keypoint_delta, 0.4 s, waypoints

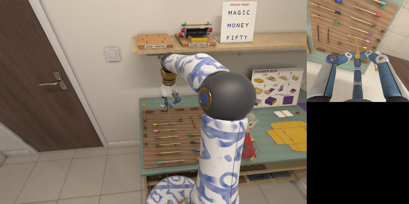R 78 497 502, 5 100 1, -99 5 14, 9, tips 0 -15 146, 13 6 146, -7 3 146. Base. Head -2 43. Camera 1563, 0 68 73, 100 0 0

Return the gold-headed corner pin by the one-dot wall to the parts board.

R418510525478503498495500495t500513493i488488491m508494495 E500500
